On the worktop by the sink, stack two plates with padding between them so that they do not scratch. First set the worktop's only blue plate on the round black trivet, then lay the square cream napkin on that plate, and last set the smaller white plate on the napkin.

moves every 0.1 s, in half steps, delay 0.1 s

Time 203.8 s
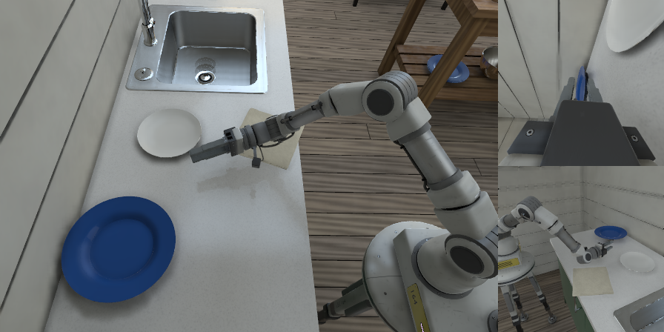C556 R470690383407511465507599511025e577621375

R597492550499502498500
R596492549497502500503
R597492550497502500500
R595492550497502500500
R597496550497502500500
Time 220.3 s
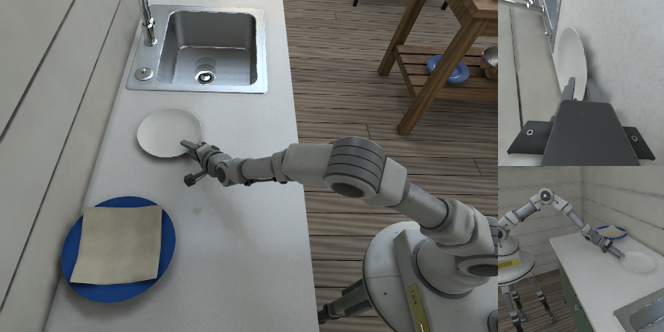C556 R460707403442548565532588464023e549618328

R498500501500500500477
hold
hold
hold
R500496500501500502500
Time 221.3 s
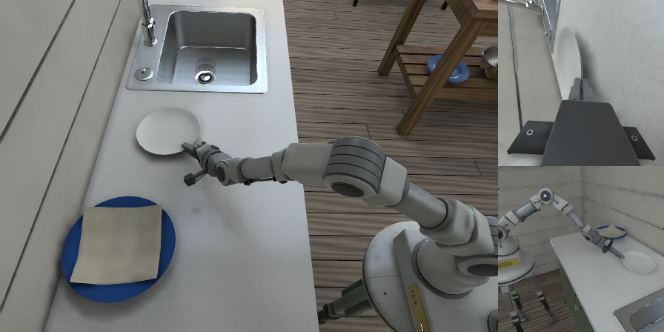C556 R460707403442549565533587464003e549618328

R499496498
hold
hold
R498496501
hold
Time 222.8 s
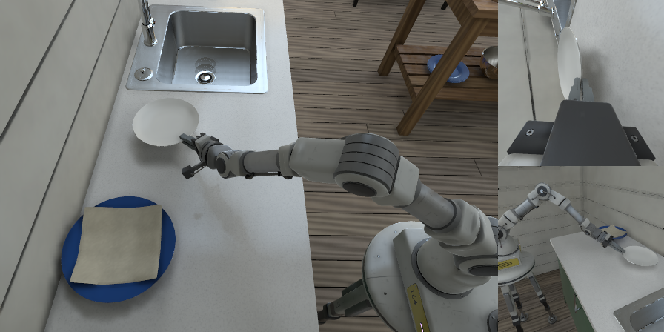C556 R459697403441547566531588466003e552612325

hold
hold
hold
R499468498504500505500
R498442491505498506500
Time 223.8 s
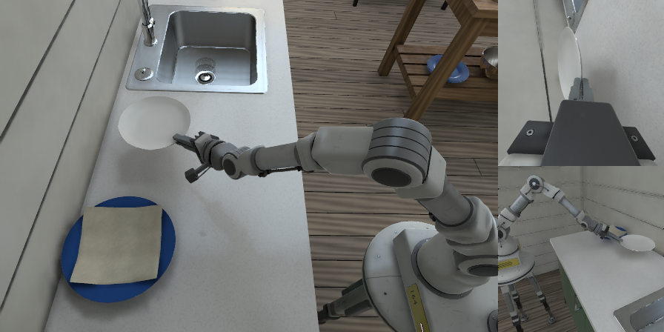C556 R457683390429543556533591474003e560602324

R486494390501464502500
R486498390501464502500
R486500393501464502500
R487502391501464502500
R488502393501464502500
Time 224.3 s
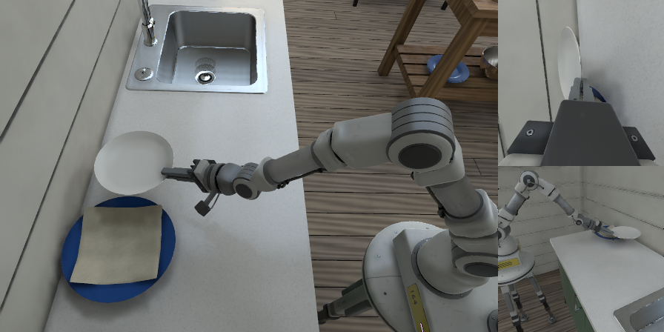C556 R453683361415543530541590486003e567596329

R490504394501466502500
R490506397498466501500
R491510399498466501500
R493514407500470503500
R495530427501478502500
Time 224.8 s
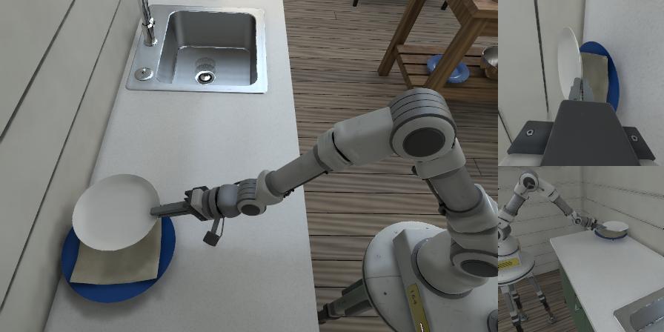C556 R451685334410543502543590500003e569596334

R497544457500486500500
R498546483500494497500
R502542496499498490500
R502530499
R501520502499500498500
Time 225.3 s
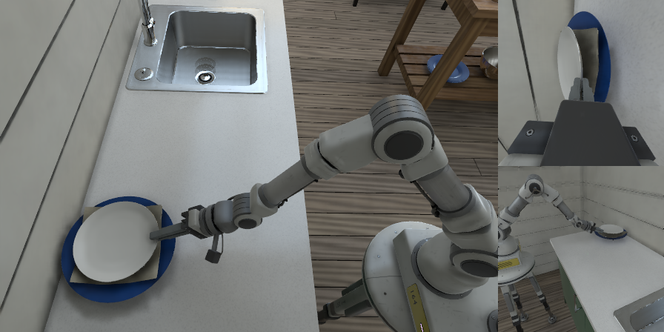C556 R450696325413549493549587504003e564602336

R501512502
hold
hold
hold
hold
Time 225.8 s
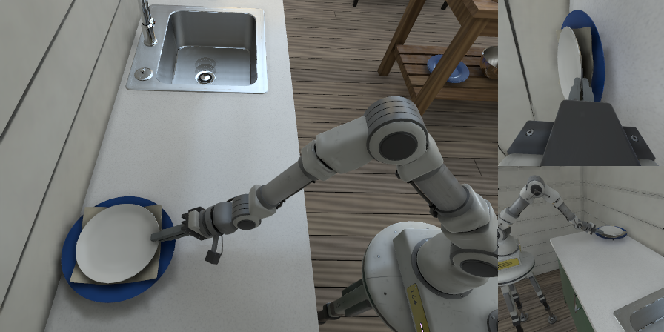C556 R450698326413549493549587504003e563603337

R500498500
R500500500
hold
R500500500500500503500
hold
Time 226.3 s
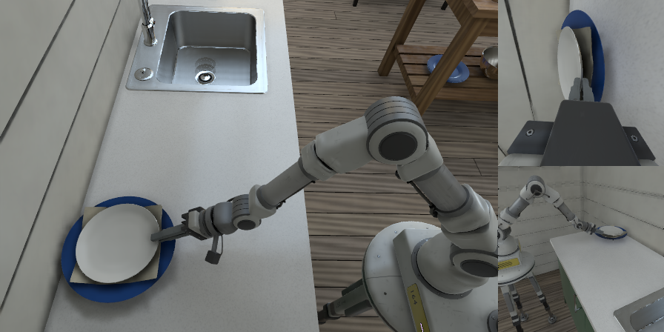C556 R450698326413549493549587504003e563604337

hold
R497494500500500497512
R494488500501500492524
R492488499503500482500
R494494500502500472516
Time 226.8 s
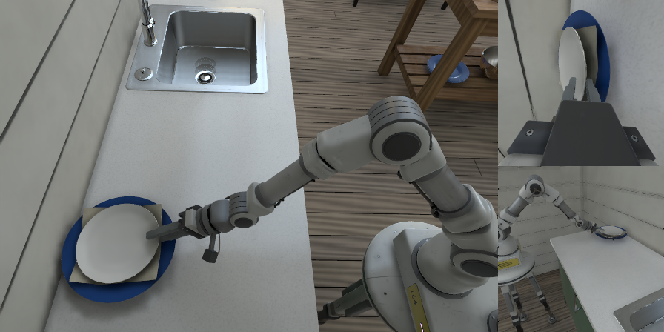C556 R449696325415552494552585504026e563603336

R494496500502500466500
R498500501502500466500
R506496500501500480500
R513492502
R517492501
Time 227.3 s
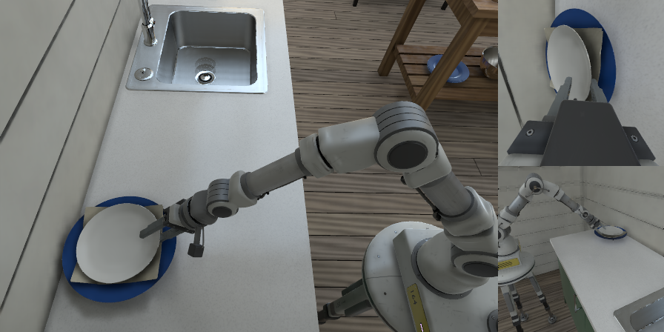C556 R449695325430571494571570505036e563601331

R521490500
R531480502
R544470504500500500505
R552458505500500503500
R558450505500500506510
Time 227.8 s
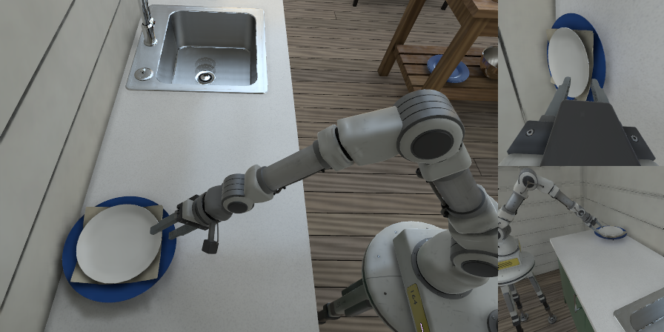C556 R457690326429570495570571505041e570595332

R561442505499500508500
R565438504499500511509
R565436504498500513500
R562440504499500511500
R538462504501500507500
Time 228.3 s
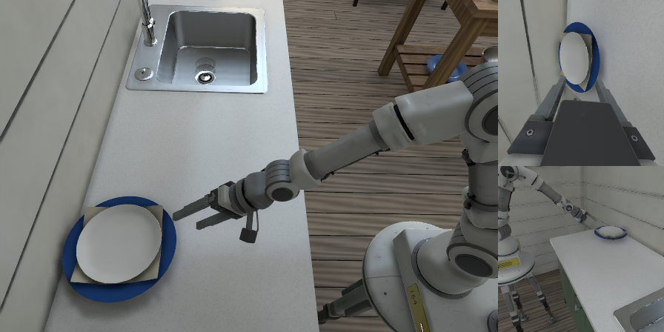C556 R474674327423563494563577504060e589583334

R513486499
hold
hold
hold
hold
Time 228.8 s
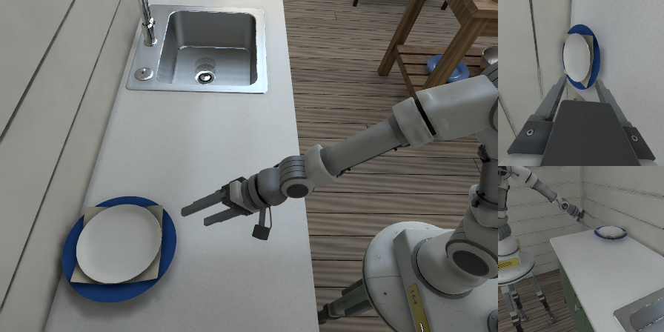C556 R477671327421562495562579505060e596580334

hold
hold
hold
hold
hold
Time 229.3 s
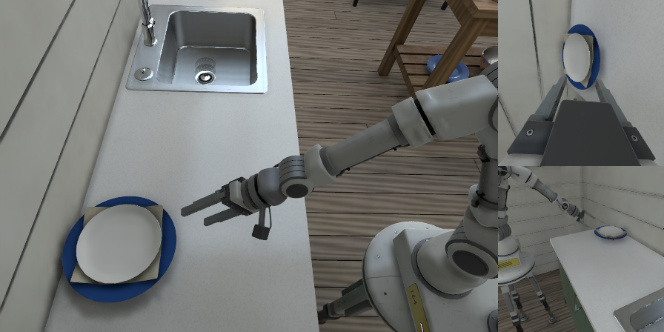C556 R477671327422562495562579505060e596580334

hold
hold
hold
hold
hold
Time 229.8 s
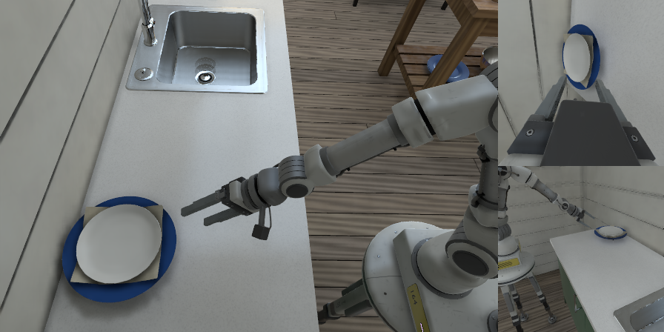C556 R477671327422562495562579505060e596580334

done
